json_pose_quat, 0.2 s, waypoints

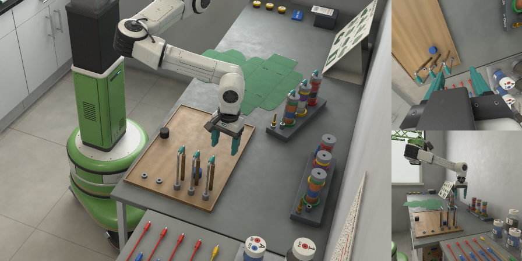R 621 -384 1045, 1 0 -100, 98 -17 1, 62. Base. Camera 936 -1534 2121, -26 71 -65, 92 39 6
{"arm": {"position": [0.621, -0.384, 1.045], "rotation": [0.002, 0.766, 0.642, 0.002], "gripper": 0.062}, "base": [0.000, 0.000, 0.000]}

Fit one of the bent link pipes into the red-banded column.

{"arm": {"position": [0.588, -0.393, 1.028], "rotation": [0.001, 0.717, 0.697, -0.002]}}
